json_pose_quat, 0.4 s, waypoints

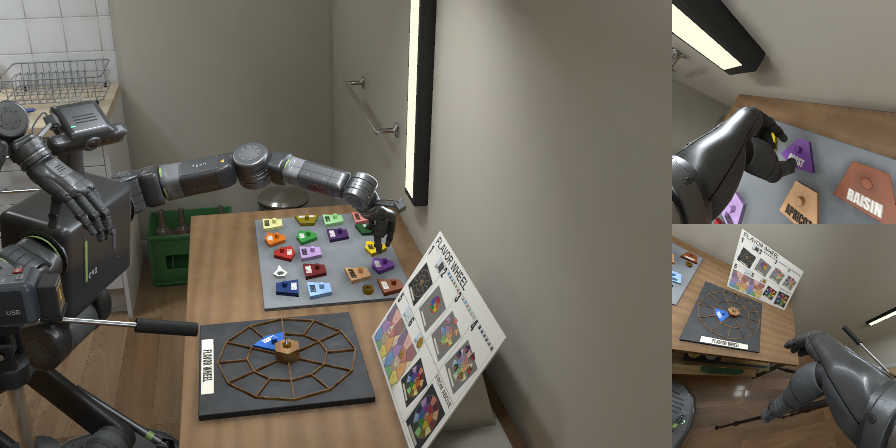R 266 -274 394, -1 1 -100, 100 0 -1, 96, tips 15 -12 123, 21 106 124, 4 106 125, -13 107 122, -28 104 102. L 695 394 80, -1 0 -100, -26 -97 0, 16, tips 15 -25 124, 15 -69 125, 6 -43 74, -10 -40 66, -21 -39 59. Base. Camera 1083 -1360 997, -26 87 -43, 96 28 -1
{"right": {"position": [0.266, -0.274, 0.394], "rotation": [0.005, -0.707, -0.708, 0.000], "gripper": 0.096, "thumb": [0.015, -0.012, 0.123], "index": [0.021, 0.106, 0.124], "middle": [0.004, 0.106, 0.125], "ring": [-0.013, 0.107, 0.122], "little": [-0.028, 0.104, 0.102]}, "left": {"position": [0.695, 0.394, 0.080], "rotation": [0.000, 0.991, -0.131, -0.005], "gripper": 0.016, "thumb": [0.015, -0.025, 0.124], "index": [0.015, -0.069, 0.125], "middle": [0.006, -0.043, 0.074], "ring": [-0.010, -0.040, 0.066], "little": [-0.021, -0.039, 0.059]}, "base": [0.000, 0.000, 0.000]}

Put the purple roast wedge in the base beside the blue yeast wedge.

{"left": {"position": [0.699, 0.402, 0.068], "rotation": [0.001, 0.991, -0.136, -0.001], "index": [0.014, -0.068, 0.125], "middle": [0.006, -0.044, 0.073], "ring": [-0.010, -0.040, 0.065], "little": [-0.022, -0.039, 0.059]}}
